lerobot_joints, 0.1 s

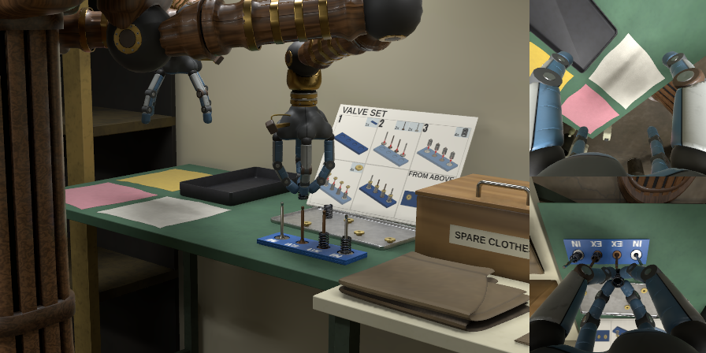R joints 66 98 -102 132 87 -75 21, 506 -288 982, 0 0 -100, 71 70 0, 18, tips 0 -18 179, 18 0 179, 0 20 179, -19 0 179. L joints -61 91 83 119 -94 -96 31, 586 199 1095, 0 0 -100, 0 -100 0, 195, tips 0 110 179, 110 0 179, 0 -110 179, -110 0 179. Torso joints 342. Base. Camera -951 -1441 1377, 74 64 -20, 66 -75 0
{"right_j1.pos": 66.0, "right_j2.pos": 98.1, "right_j3.pos": -102.5, "right_j4.pos": 132.1, "right_j5.pos": 87.3, "right_j6.pos": -75.4, "right_j7.pos": 20.9, "right_grip.pos": 9, "right_thumb_x.pos": 0.0, "right_thumb_y.pos": -18.1, "right_thumb_z.pos": 178.9, "right_index_x.pos": 18.4, "right_index_y.pos": 0.4, "right_index_z.pos": 179.1, "right_middle_x.pos": -0.2, "right_middle_y.pos": 19.8, "right_middle_z.pos": 178.6, "right_ring_x.pos": -19.4, "right_ring_y.pos": -0.4, "right_ring_z.pos": 178.5, "left_j1.pos": -60.5, "left_j2.pos": 90.9, "left_j3.pos": 82.6, "left_j4.pos": 119.4, "left_j5.pos": -94.1, "left_j6.pos": -96.2, "left_j7.pos": 30.6, "left_grip.pos": 100, "left_thumb_x.pos": 0.0, "left_thumb_y.pos": 109.7, "left_thumb_z.pos": 178.9, "left_index_x.pos": 109.8, "left_index_y.pos": 0.0, "left_index_z.pos": 178.8, "left_middle_x.pos": 0.0, "left_middle_y.pos": -109.8, "left_middle_z.pos": 178.8, "left_ring_x.pos": -109.8, "left_ring_y.pos": 0.0, "left_ring_z.pos": 178.8, "t1.pos": 342.0, "forward.pos": 0.0, "left.pos": 0.0, "turn_left.pos": 0.0}

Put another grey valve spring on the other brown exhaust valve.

{"right_j1.pos": 66.2, "right_j2.pos": 97.5, "right_j3.pos": -103.5, "right_j4.pos": 132.1, "right_j5.pos": 86.3, "right_j6.pos": -75.3, "right_j7.pos": 20.9, "right_grip.pos": 2, "right_thumb_x.pos": 0.0, "right_thumb_y.pos": -10.1, "right_thumb_z.pos": 174.9, "right_index_x.pos": 6.7, "right_index_y.pos": -0.4, "right_index_z.pos": 173.1, "right_middle_x.pos": -0.1, "right_middle_y.pos": 8.0, "right_middle_z.pos": 172.7, "right_ring_x.pos": -8.6, "right_ring_y.pos": -0.2, "right_ring_z.pos": 172.7, "left_j1.pos": -60.5, "left_j2.pos": 90.9, "left_j3.pos": 82.6, "left_j4.pos": 119.4, "left_j5.pos": -94.1, "left_j6.pos": -96.2, "left_j7.pos": 30.6, "left_grip.pos": 100, "left_thumb_x.pos": 0.0, "left_thumb_y.pos": 109.7, "left_thumb_z.pos": 178.9, "left_index_x.pos": 109.8, "left_index_y.pos": 0.0, "left_index_z.pos": 178.8, "left_middle_x.pos": 0.0, "left_middle_y.pos": -109.8, "left_middle_z.pos": 178.8, "left_ring_x.pos": -109.8, "left_ring_y.pos": 0.0, "left_ring_z.pos": 178.8, "t1.pos": 342.0, "forward.pos": 0.1, "left.pos": 0.1, "turn_left.pos": 0.0}
